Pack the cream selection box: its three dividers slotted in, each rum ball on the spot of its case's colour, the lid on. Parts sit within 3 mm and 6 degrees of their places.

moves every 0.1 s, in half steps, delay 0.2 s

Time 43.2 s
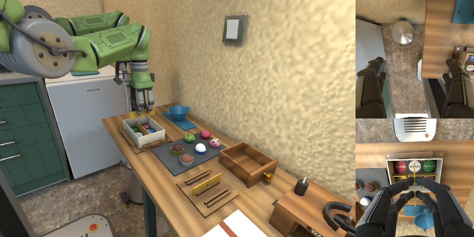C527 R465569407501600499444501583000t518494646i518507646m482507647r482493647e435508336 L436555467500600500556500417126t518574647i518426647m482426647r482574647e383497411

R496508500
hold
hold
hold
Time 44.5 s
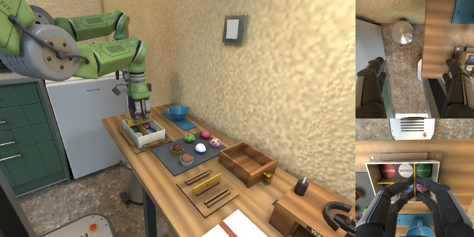C527 R463579408500600499443500582000t518494646i518507646m482507647r482493647e435510337 L436555467500600500556500417126t518574647i518426647m482426647r482574647e383497411

R500528498
R500522498
R500516498
hold
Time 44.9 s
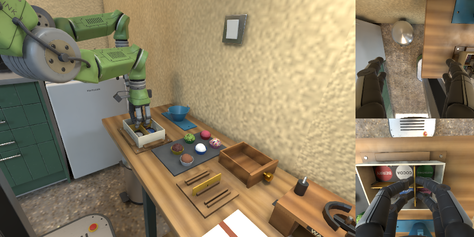C527 R463585408500600499443500582000t518494646i518507646m482507647r482493647e435511338 L436555467500600500556500417126t518574647i518426647m482426647r482574647e383497411

hold
hold
Rt500506498i500490496m500488495r500512495
Rt500502499i500497498m500496498r500504498
Rt500499500i500501500m500501500r500499500
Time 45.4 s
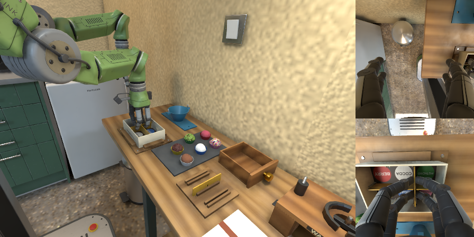C527 R463586408500600500443500582000t518493646i518508646m482507647r482492647e435511338 L436555467500600500556500417126t518574647i518426647m482426647r482574647e383497411

Rt500499500i500501500m500501500r500499500
Rt500498500i500502500m500502500r500498500
Rt500498500i500502500m500502500r500498500
Rt500494500i500506500m500507500r500493500
Rr500494500
hold
Ri500502501m500502500
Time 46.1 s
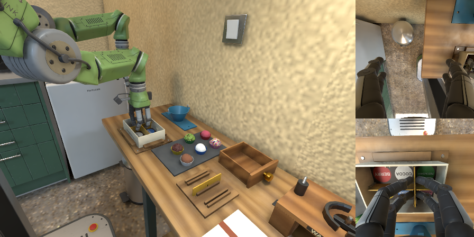C527 R463586408500600499443500582010t518487646i518513646m482513647r482487647e435511338 L437555467500600500556500417126t518574647i518426647m482426647r482574647e383497411

R498496498
R498480498
R500458496t500499500
R507434491
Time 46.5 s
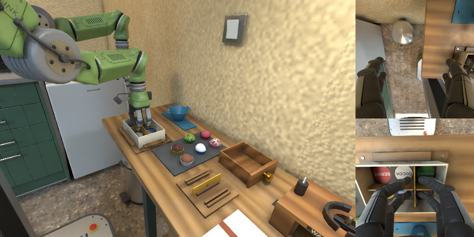C527 R463586408500600499443500582014t518486646i518515647m482515647r482485647e435511337 L436555467500600500556500417126t518574647i518426647m482426647r482574647e383497411

R516420478
R534430455e499494472
R552450431e497502464
R562472416
